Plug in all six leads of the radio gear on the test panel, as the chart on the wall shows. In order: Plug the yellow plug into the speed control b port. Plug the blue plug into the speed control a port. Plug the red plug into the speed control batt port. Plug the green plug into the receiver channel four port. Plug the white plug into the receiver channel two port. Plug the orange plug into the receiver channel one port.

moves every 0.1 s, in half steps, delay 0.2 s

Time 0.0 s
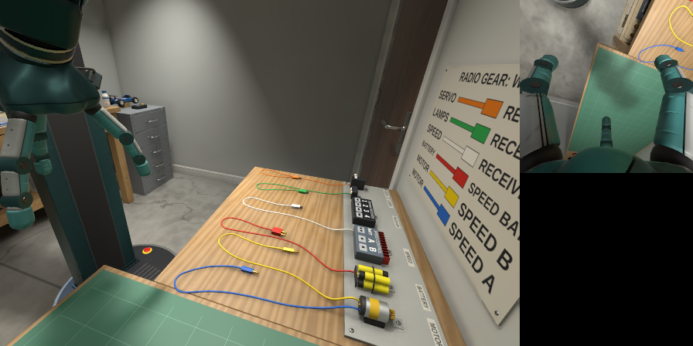C525 R439536321500600500589500454148t500416653i573542653m427542653e419458365

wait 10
R500496500t500506500i495497500m505497500
R500494500t500512500i490494500m510494500
Rt500511500i490494500m510494500
Rt500509500i491495500m509495500
Rt500506500i491495500m509495500
Rt500505500i491495500m509495500
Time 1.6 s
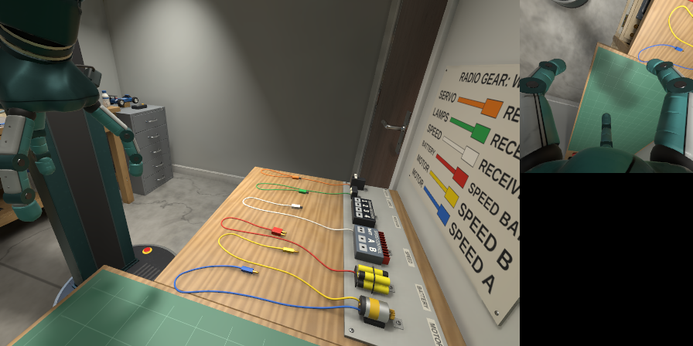C525 R439535321500600500589500454125t500429653i561535653m439535653e419457365

Rt500505500i491495500m509495500
Rt500507500i491495500m509495500
Rt500508500i490494500m510494500
Rt500508500i490494500m510494500
R500504500500502500500t500508500i490494498m510494498
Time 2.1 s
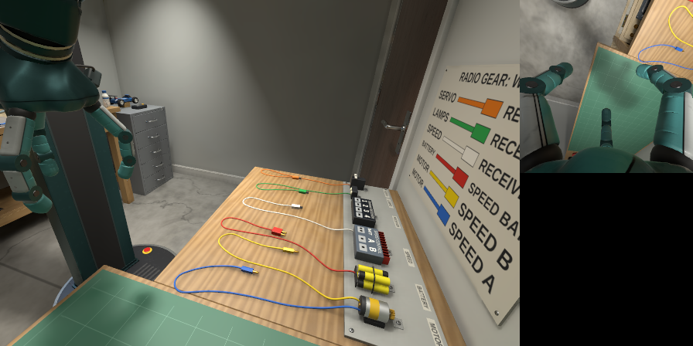C525 R439535321500600500589500454100t500438653i549528653m451528653e419457365

R499510496498504498500t500508500i490494493m510494493
R498518491497508493500t500508500i490494488m510494488
R496528489498512491500t500510498i489494486m511494486
R494536488498516489500t500512492i490494490m510494490
R493542486497518487500t500512488i491495495m509495495e476554497
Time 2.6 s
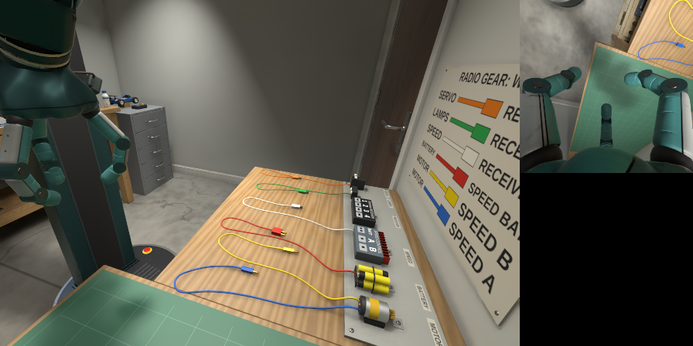C525 R439538320503600499587497450065t500451653i532518643m468518643e418459364

R492546482495520485500t500512487i492495499m508495499e469562499
R487554485496524483500t500511491e462572504
R485556486496526481500t500509495i496498500m504498500e459574509
R480556487495528478500t500506499i496497500m504497500
R477556491495530478500t500505500
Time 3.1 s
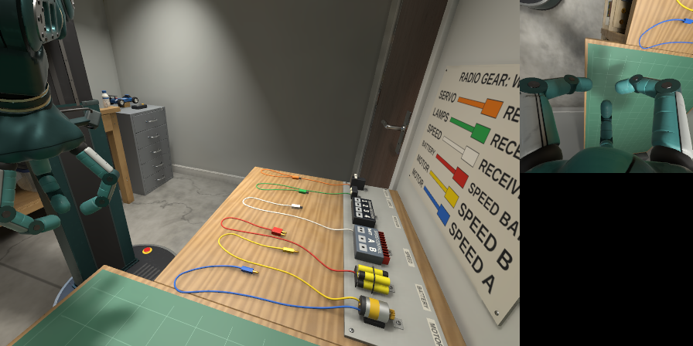C525 R436552316517598494573483433032t500472637i519511637m481511637e408478364

R472554498495532476500t500504500
R469550503495532476500t500506500
R467544511497532477500t500505500
R465538517497532475500t500501499i498499499m502499499
R464532525496532474500t500502498i494497497m506497497
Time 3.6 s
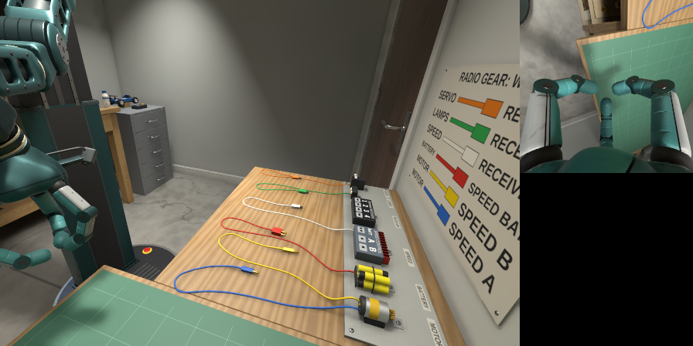C525 R430564315532593484549469418022t500479637i516509637m484509637e397496370

R462526530495532476500t500501500i501500500m499500500
R465516535497530477500i502501501m498501501
R466508540499526477500
R470502544499524477500
R471498547499522479500
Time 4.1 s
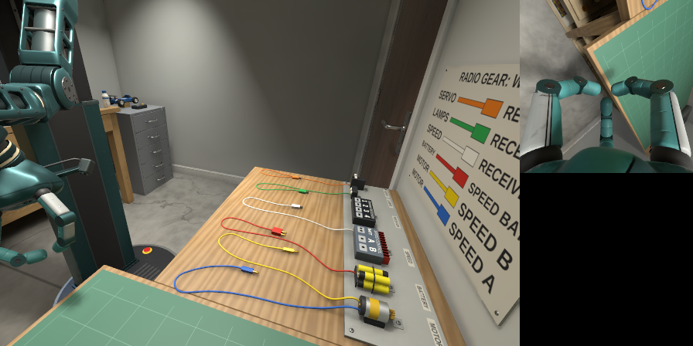C525 R421571322544584470516460410019t500482636i515509636m485509636e383515386

R475494548499520479500
R479488547498518481500
R482486543500516484500
R485486538499514487500
R488488534500512490500
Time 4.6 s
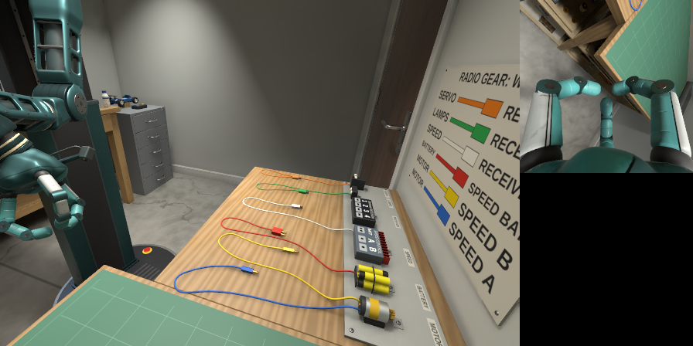C525 R415569334552575460491458410020t500482636i516509636m484509636e374526405

R492488527500508490500
R495490521500506492500
R497494514
R499498506
hold
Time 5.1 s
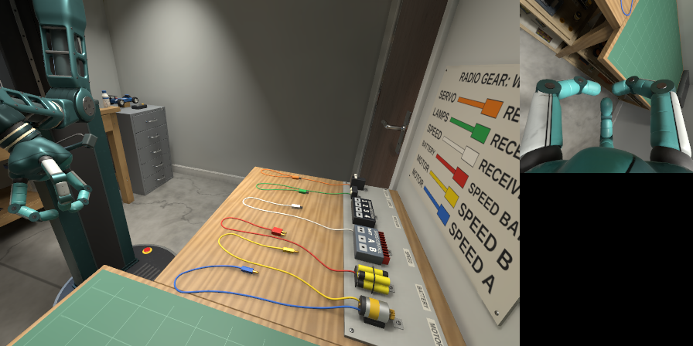C525 R412565342555570455479459411020t500482636i516509636m484509636e372530416

hold
B501500501
B508500506
B520500515
B533501525
B545501535
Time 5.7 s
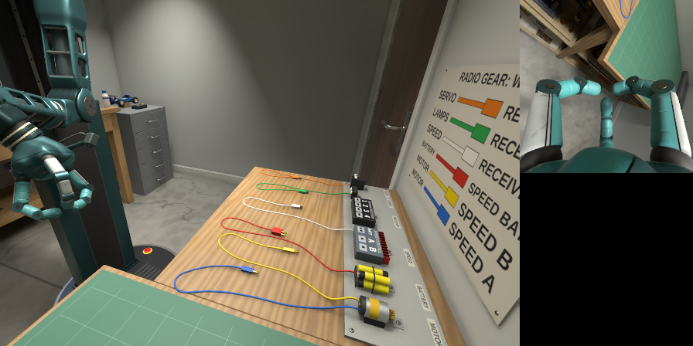C525 R416565342556570456481459411020t500482636i516509636m484509636e375530416

R511504498 B554502541
R508502500500500500500 B561503546
B564503549
B565503548
B562503545
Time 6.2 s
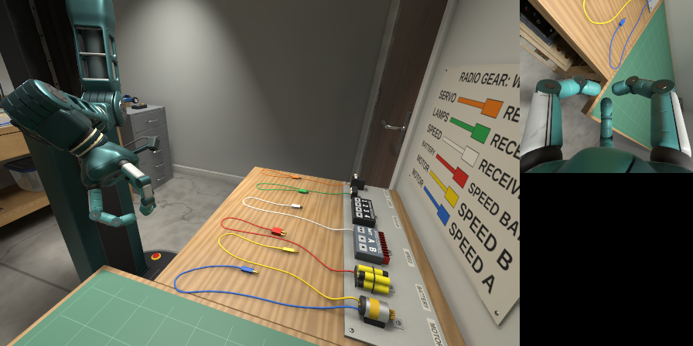C525 R454565341561570464493459409020t500482636i516509636m484509636e398530410

B555502541
B546502534
B536501527
B524501517
R492498500
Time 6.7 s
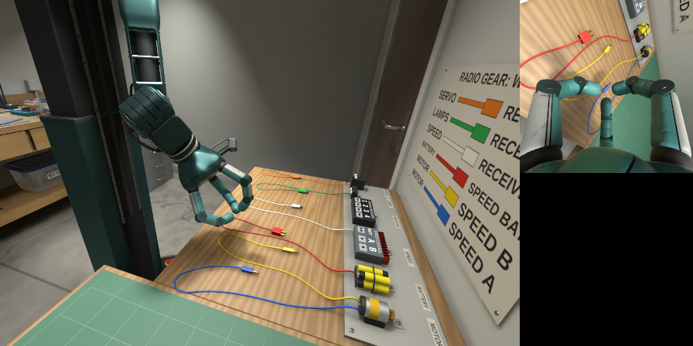C525 R496565347566570474507459409020t500482636i516509636m484509636e431530406

hold
hold
hold
hold
hold
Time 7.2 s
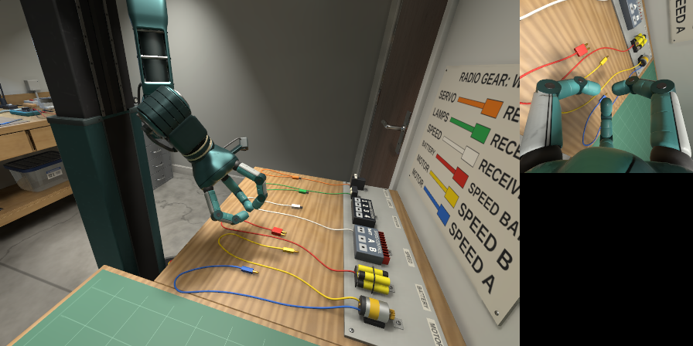C525 R499565347567570475509459409020t500482636i516509636m484509636e437530406

hold
hold
hold
R498498500
hold
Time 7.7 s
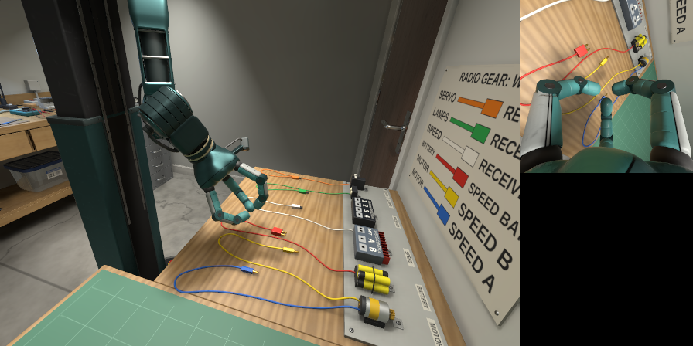C525 R500565348567570475509459409020t500482636i516509636m484509636e437530406

R504502499
R506506499
R511510498
R515516497503498503500
R522520495505498505500
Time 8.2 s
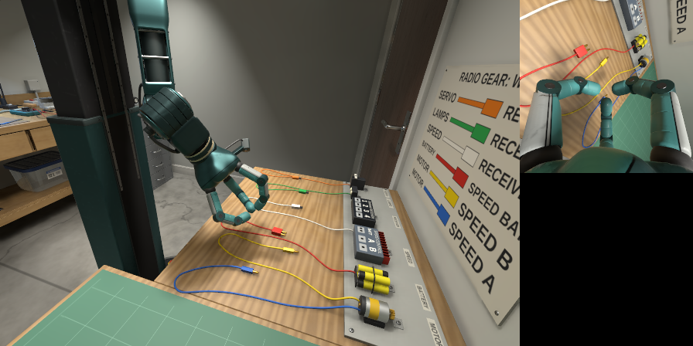C525 R501566347567570475509459409020t500482636i516509636m484509636e438530405

R524522493506496508500
R526524494508494510500
R526524494508494512500
R526524494508496512500
R526524496506496512500
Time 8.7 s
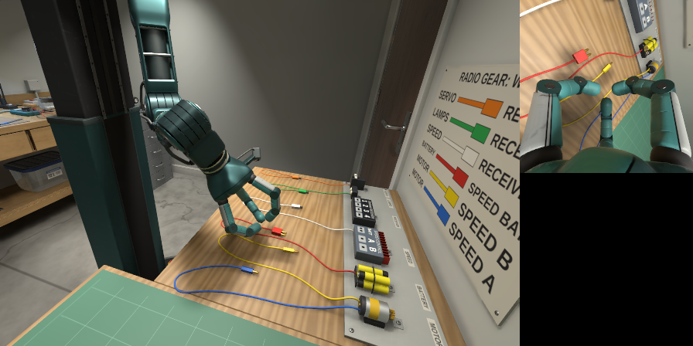C525 R507572346563575481515464408020t500482636i516509636m484509636e442528400

R526522496506494510500
R524522495505496507500
R520518494503498505500
R513512497
R506506499
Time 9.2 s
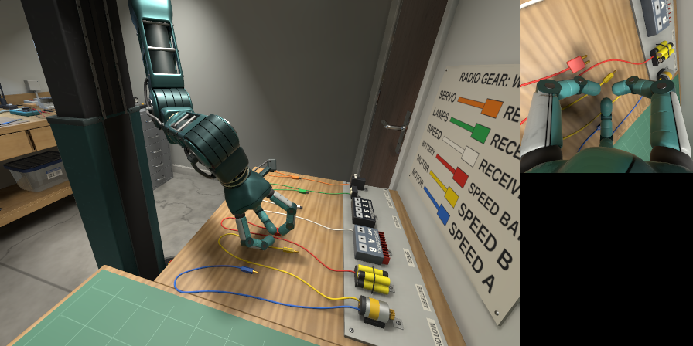C525 R513579345556582488521471407020t500482636i516509636m484509636e450524391

hold
hold
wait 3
R507504497
R515508497500500502500
R524516495503500507500
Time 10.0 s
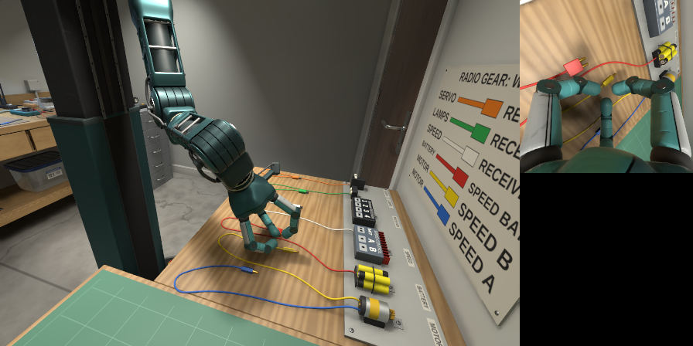C525 R514580345556582488521471407020t500482636i516509636m484509636e450523391

R528524494504500511500
R524520495502500511500
R513514497501502506500
R504506499
hold
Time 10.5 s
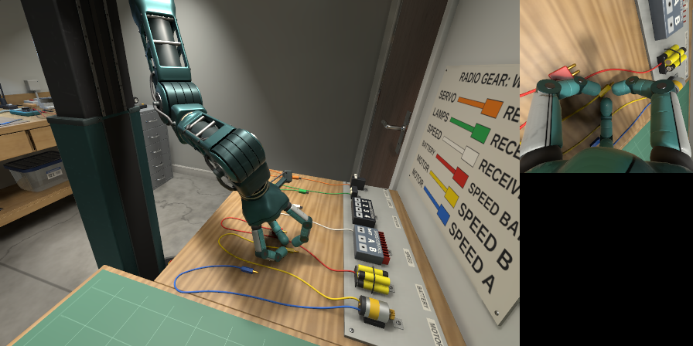C525 R520584343551585489523474406020t500482636i516509636m484509636e456520386

hold
hold
hold
R500502500t500500501
R500504498t500503501i498499500m502499500
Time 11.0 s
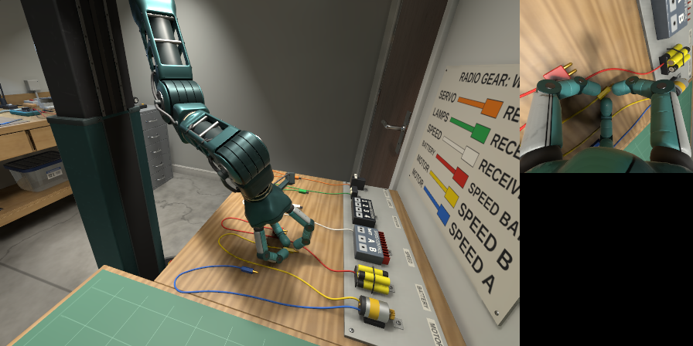C525 R520585343550586489523474406020t500482636i516509636m484509636e457519386

Rt500505500i496497500m504497500
Rt500505500
R502502498t500504500i496498500m504498500
Rt500502499i497499498m502499498
Rt500503498i495497497m505497497
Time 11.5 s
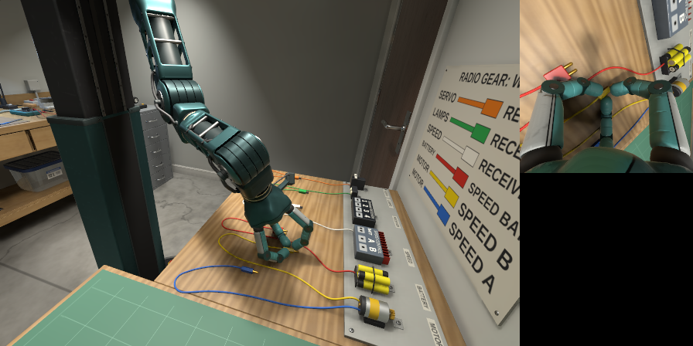C525 R520585343550586489523475406012t500486636i513507637m487507637e457519385

Rt500504497
hold
Rt500504498
hold
hold
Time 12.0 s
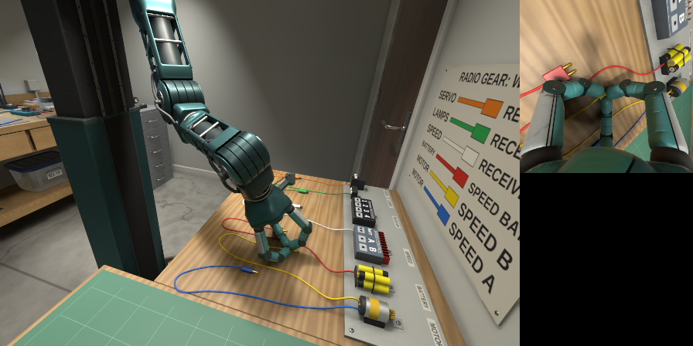C525 R520585343550586489523474406007t500487636i507504634m488507637e457519385

R500490500t500506497i498499499m507496495
R502476500498498502500
R510454502484496509500
R515438505465494517500t500505497m507496496
R519440508441488524500t500504497i501501500m506497496
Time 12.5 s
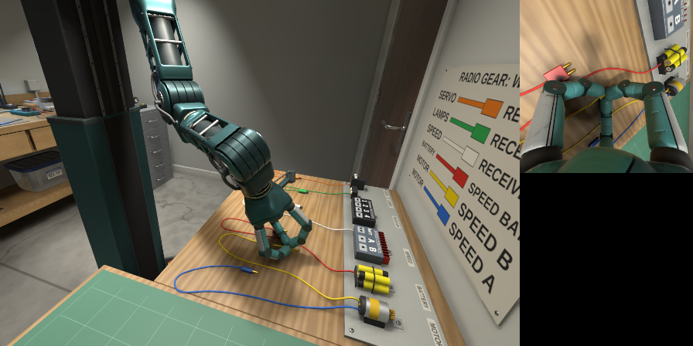C525 R520581343549586488524473407005t500488637i505503633m488507637e457520387

R520450511426482530500i501500500m507496496
R520460511419474531500t500507495i497498498m510494493
R521466507419466531500t500510493i494496495m513492490
R520474504423458532500m514492489
R518478504427454533500i495497496
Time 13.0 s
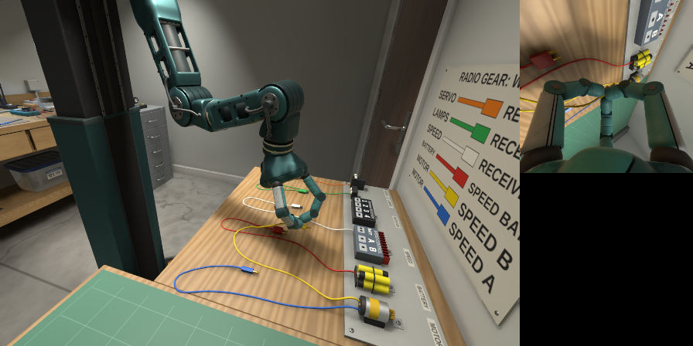C525 R525569344536578449544438435005t500488637i505503633m488507637e459524400

R518484504429450533500
R518488504431446534500
R518492502435442535500
R518496500438440537500
R519498498442438538500
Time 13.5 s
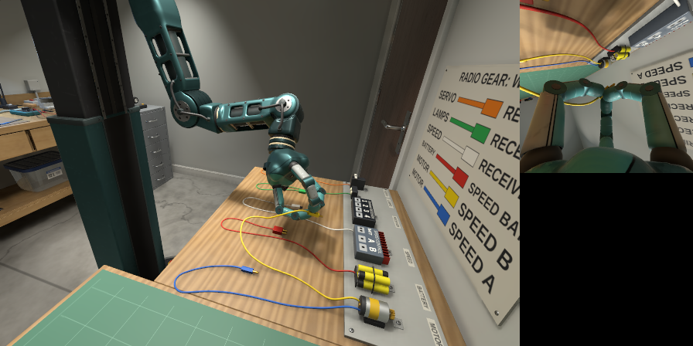C525 R531562344549544425578440516003t500488637i503502632m488507637e453528414

R519502498446436539500
R517506496448436542500
R519508496449436544500
R522510495453436545500
R526516494455436547500
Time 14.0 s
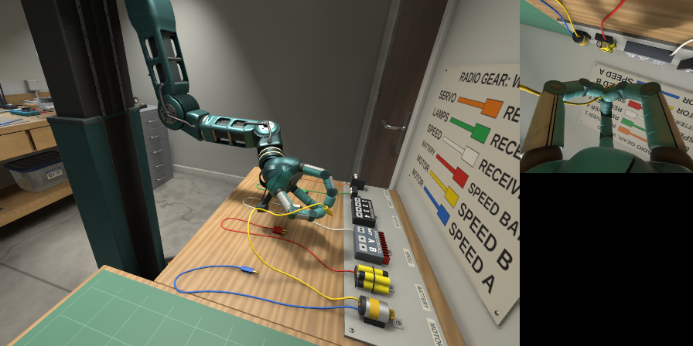C525 R537562344576532443562492578003t500488637i503502632m488507637e443531416

R535522491457440546500
R544526487462446543500
R554536486475464529500
R559540485491484514500
R548532488
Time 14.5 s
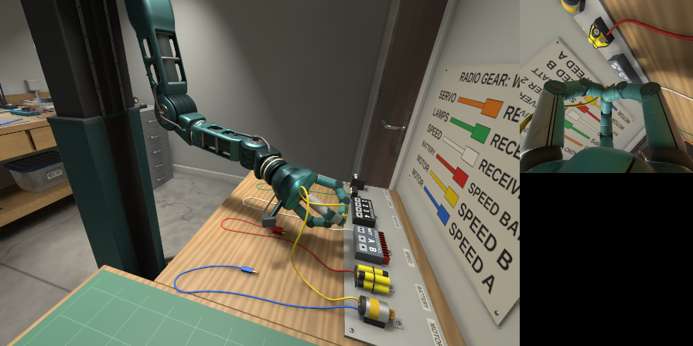C525 R545567344583548470511538592003t500488637i503502632m488507637e446530412

R531518491
R515506495
R504500499498500500500
hold
R498500500500500500500
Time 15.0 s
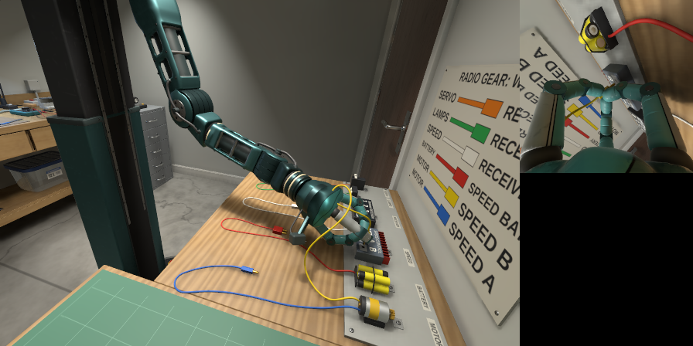C525 R556574341582552474502542591003t500488637i503502632m488507637e457526405

hold
hold
R500500500
hold
hold
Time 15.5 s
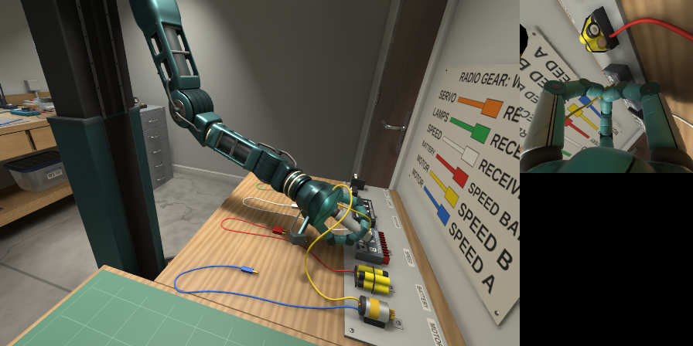C525 R556574341582552474502543590003t500488637i503502632m488507637e457526405

R500502498498504502500
R498504498496506501500
R498506500
R498506500498502500500
R500504500
R500506500
R500508500
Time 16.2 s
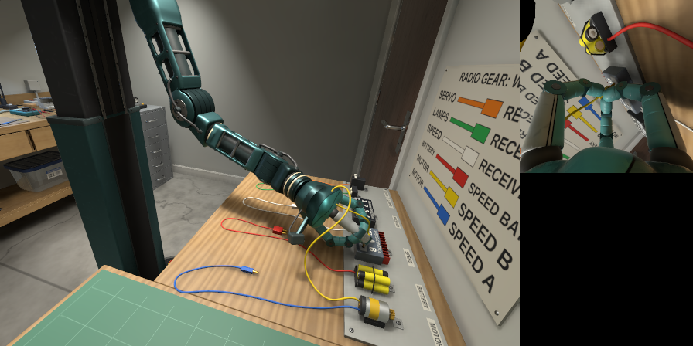C525 R555575341581551471504545589003t500488637i503502632m488507637e458525405

R500506500
R500506500
hold
hold
hold
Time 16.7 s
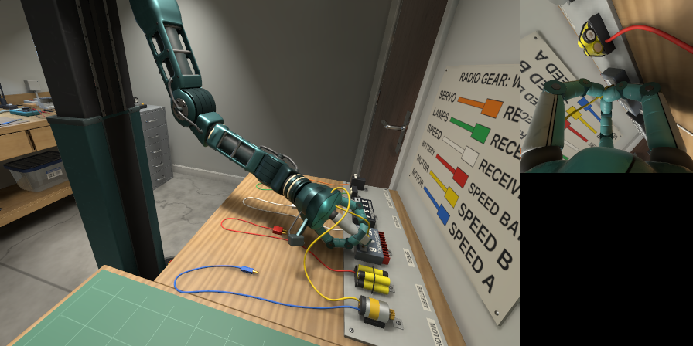C525 R555575341581551470505545589003t500488637i503502632m488507637e459525404

hold
hold
R500506500503500505500
R498508500503500507500
R498510502503500507500
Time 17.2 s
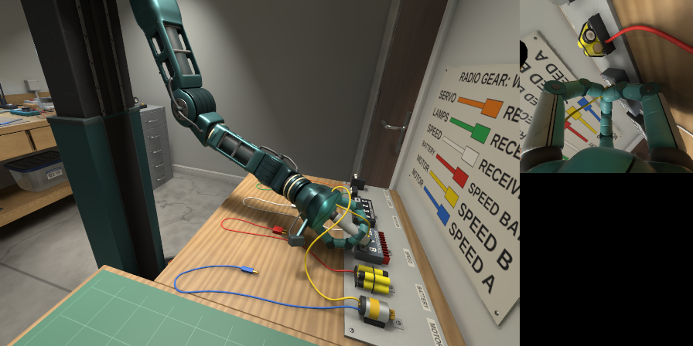C525 R555576341581551470505545589003t500488637i503502632m488507637e459525404

R498512502503500507500
hold
R500510502
hold
hold
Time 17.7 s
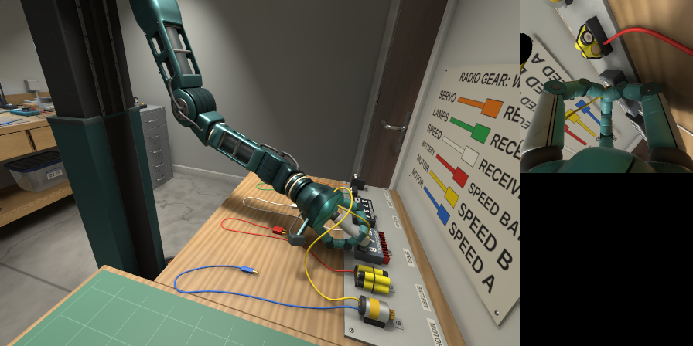C525 R555576341579555471503543590003t500488637i503502632m488507637e459525404

hold
R502502498500500500500
hold
hold
R500502500
hold
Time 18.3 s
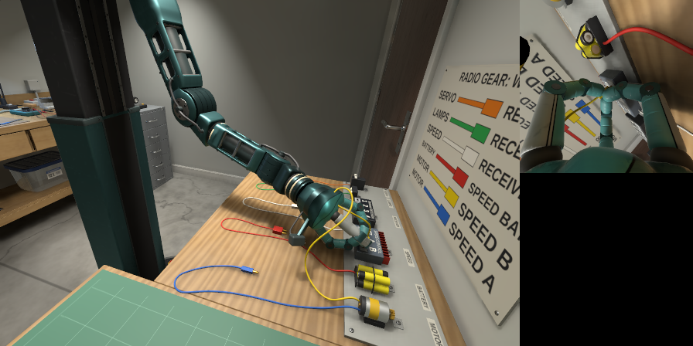C525 R555576341579554471503544590003t500488637i503502632m488507637e459525404

R500500500
hold
hold
hold
Rt500509494i496498497m512493492
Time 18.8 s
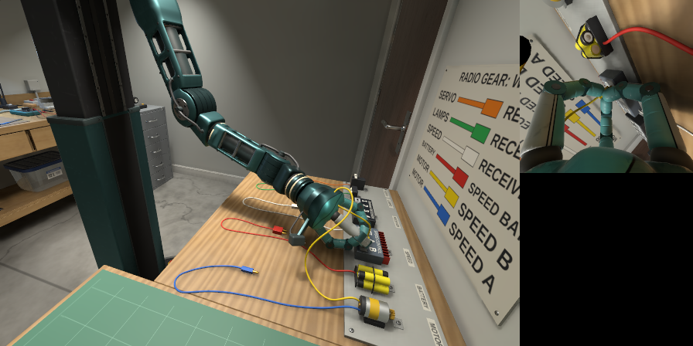C525 R555576341579555471503544590003t500488637i503502632m488507637e459525404

Rt500504498i499499499m505497497
Rt500499500i501500500m499500500
Ri501501500
Rt500498500i502501500m498501500
Rt500497500i503502500m497502500
Ri507504502m499501499
Rt500499499i507504503
Ri506503503
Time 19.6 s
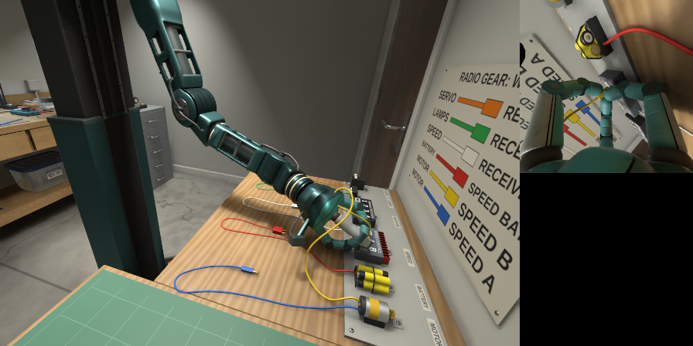C525 R555576341579555471503544590010t500484637i507504633m486508637e459525404

hold
R500496502499502504500i502501502
R500490502499512514500i502501502
R502486500499524524500
R504486501503524533500
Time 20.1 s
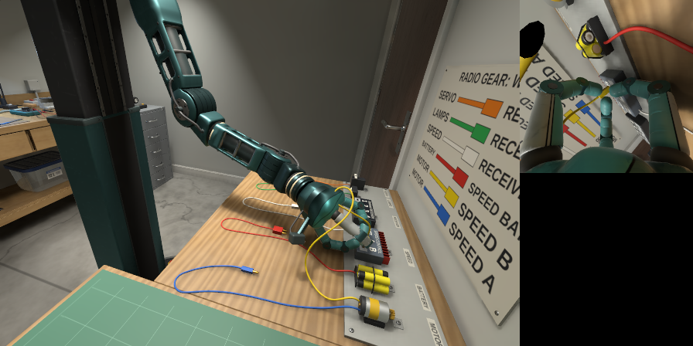C525 R555576341577556469503544590014t500484636i512507636m486508636e459525404

R506490501513516542500
R506492499524506548500
R504492499530494548500
R503492497533480544500
R503494497527476535500
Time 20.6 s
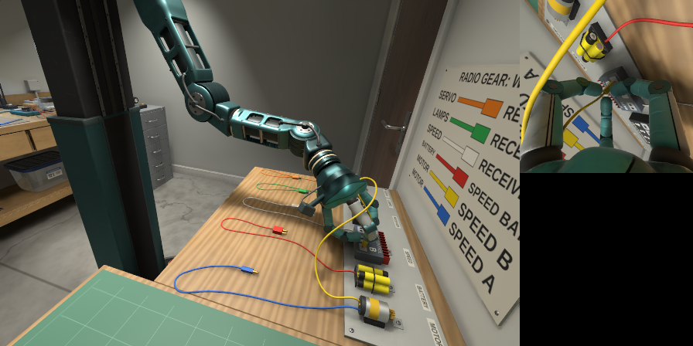C525 R556573341548581468502535593015t500484636i513508636m486508636e468521404

R502494498518480520500t500501500i499500500
R500498500508488510500t500505500i496497500m504498500
hold
Rt500505500i496497500m504498500
Rt500505500i495497500m504497500
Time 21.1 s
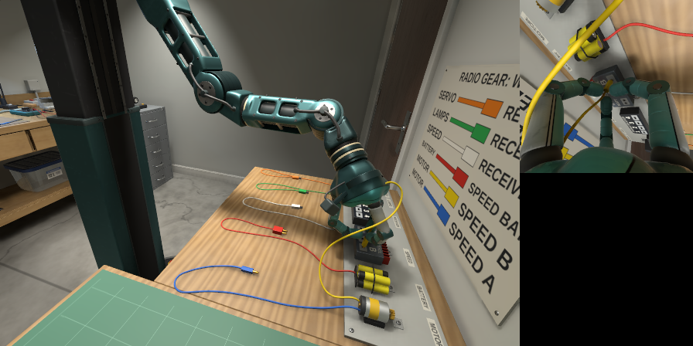C525 R556573341532594489481517597008t500488636i510506637m489507637e476514396

Rt500505500m504497500
Rt500505500i495497500m505497500
Rt500506499i495497499m505497499
Rt500506499i494497499m506497499
Rt500503498i495497498m502499498
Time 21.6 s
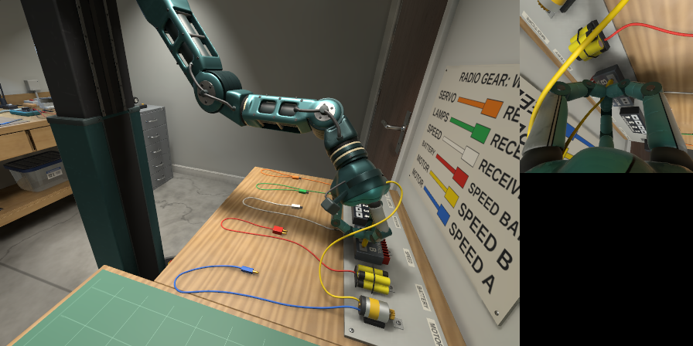C525 R556572341533594489481518597000t500492638i507504638m492505638e476514396

Rt500507495i492495494m508495494
Rt500511492i487493489m513492489
Rt500513490i485491486m516491487
hold
hold
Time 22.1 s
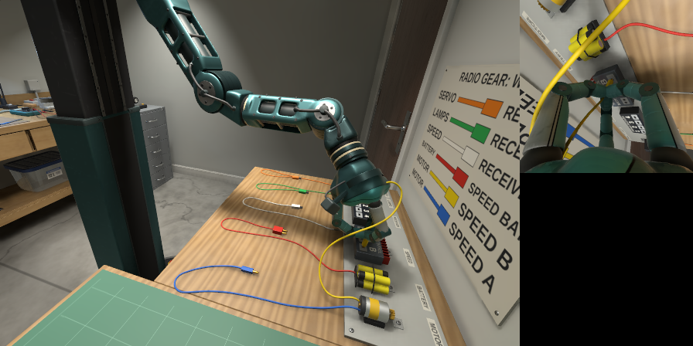C525 R556572341533594489481518597000t500494638i505503638m494504638e476514396

R500504500
hold
R500506500
R500510502
R500512502
R498516502502500500500
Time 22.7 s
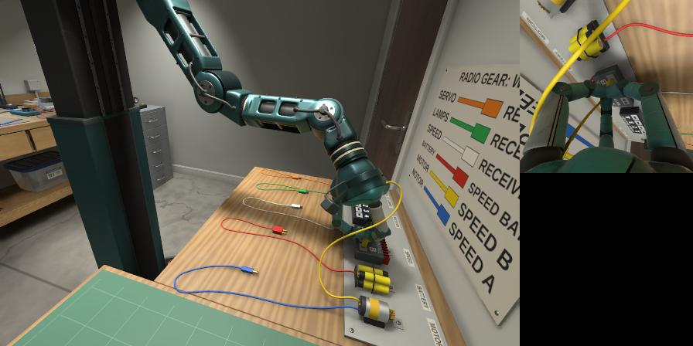C525 R556572341533594489481518597000t500494638i505503638m494504637e476514396

R498520502
R498524502
R497526503
R495528503
R495530503
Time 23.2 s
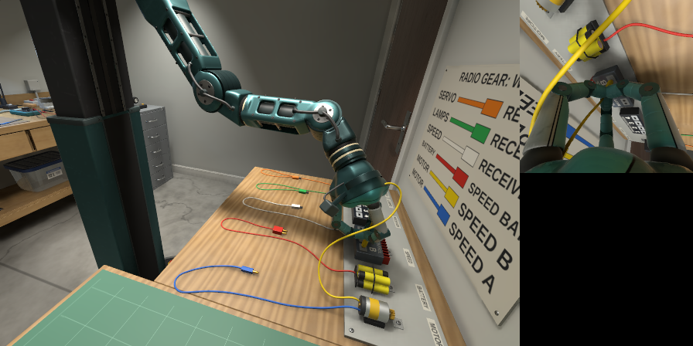C525 R556573341534593489482518597000t500494638i505503637m494504637e476514396

R498528502
R498530502
hold
hold
hold
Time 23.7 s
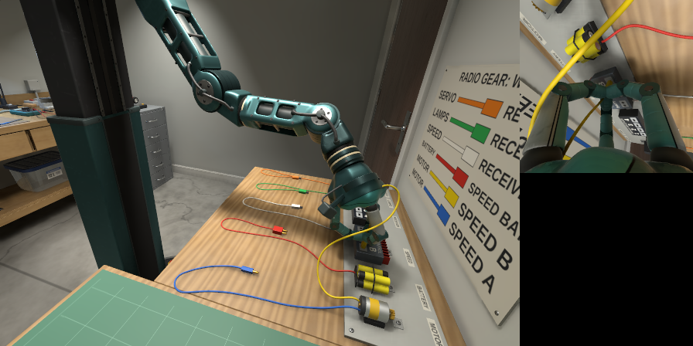C525 R555574341534593489482518597000t500494637i505503637m494504637e476514396

R500512502
R504498501t500512492m514492489
R504496499t500507494i491495491m509495492
Rt500496498i502501497m499501497
Rt500490499i509505499m492505499
Rt500489500i510506500m490506500
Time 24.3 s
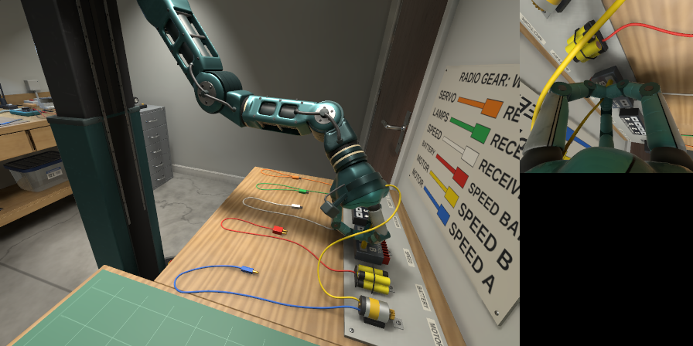C525 R556574341533594490481517597000t500493637i506503636m494504636e476514396

Rt500490500m491505501
Rt500497500m496502501
hold
R500498502m501500500
R491490504
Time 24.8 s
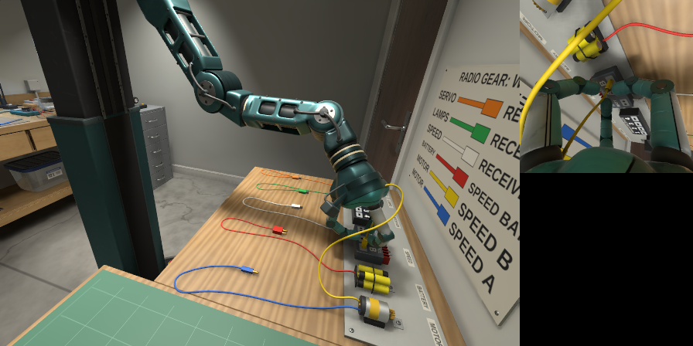C525 R556573341533594490481517597021t500481636i516509636m484509636e476514396

R480480506
R459462509
R438446511502504498500
R418438508514518493500
R407440504530536484500
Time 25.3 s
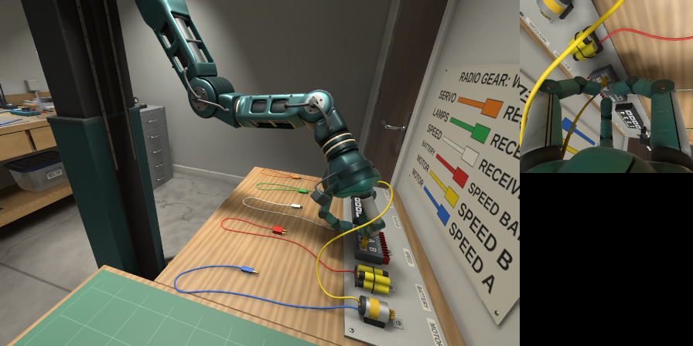C525 R550567342533594490482517597020t500482636i516509636m484509636e472517398

R411452496544554477500
R422468493551568473500
R430480490556574472500
R435486489556578472500
R435490487555580473500
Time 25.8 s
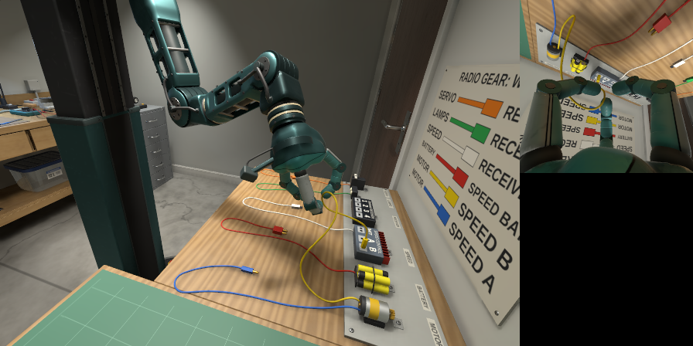C525 R528555343549587502525484596020t500482636i516509636m484509636e458524399

R435494487553580475500
R435498487554580477500
R437504488554578479500
R440508484550580478500
R441514487545580475500
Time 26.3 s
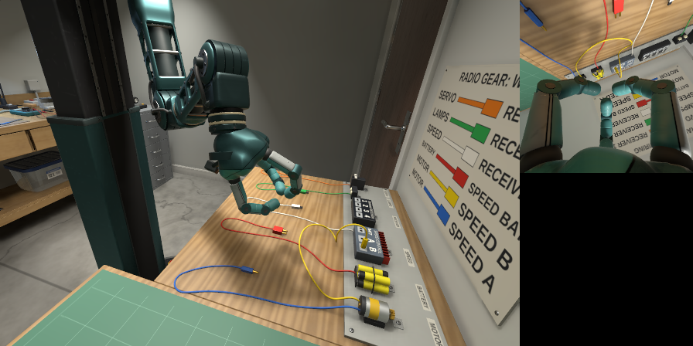C525 R512552340569572497567437539020t500482636i516509636m484509636e449526397

R443520487541582472500
R447526488542582470500
R458532488547582472500
R464536488555578475500
R472548486563572483500
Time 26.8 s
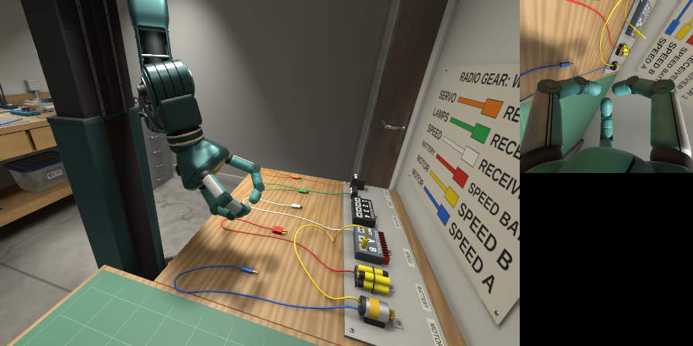C525 R496558335573560467543422454020t500482636i516509636m484509636e438530404

R479560483568562491500
R494572482563538502500
R505578485553514510500
R511560488536498512500
R512536494521492509500
